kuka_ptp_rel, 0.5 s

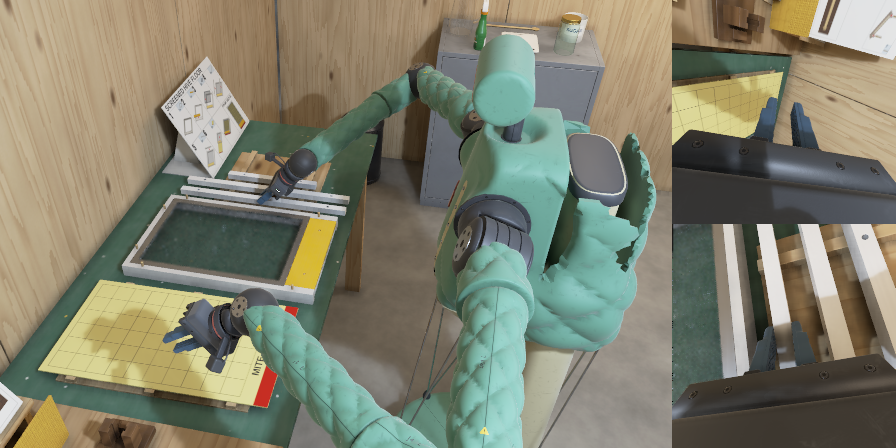R joints 64 68 -88 118 -151 54 71, 749 -379 37, 67 -1 -75, -1 -100 0, 21. L joints 20 93 -23 134 43 -50 -28, 663 469 306, 82 0 -58, 58 0 82, 20. Torso joints 712. Base. Camera 217 1207 1244, 14 -77 -62, -98 -19 2

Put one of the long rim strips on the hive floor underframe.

R: PTP_REL {A1 1.84, A2 0.80, A3 1.61, A4 1.91, A5 3.37, A6 2.33, A7 -2.01}
R: GRIP(10.4)
L: PTP_REL {A1 -0.01, A2 0.06, A3 -0.02, A4 0.02, A5 -0.03, A6 0.05, A7 0.06}
